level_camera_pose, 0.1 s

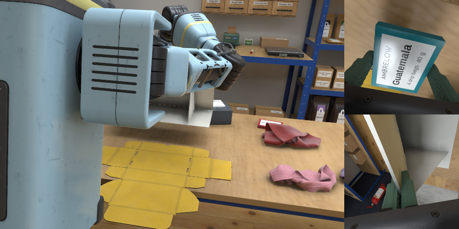R -40 240 1147, -25 81 53, -18 50 -85, 3. L -364 490 1027, 17 98 -3, 16 1 99, 84. Base. Camera 571, 1 38 93, 100 -3 0
R490560537475581553482550415003 L409623507517598497516501599084 B500500500

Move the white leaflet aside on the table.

R490560537475581553482551416000 L409623507517598496516501599081 B497513488
